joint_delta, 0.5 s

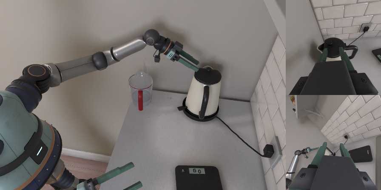R joints 34 46 -28 130 -149 34 -103, 512 -105 287, 80 60 8, 47 -53 -71, 44. L joints 70 53 -34 72 60 -63 3, 671 455 264, 86 -2 -51, -2 -100 0, 40. Torso joints 369. Camera 598 -391 849, -14 72 -68, 98 18 -2

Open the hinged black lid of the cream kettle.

L506474502436493552458500
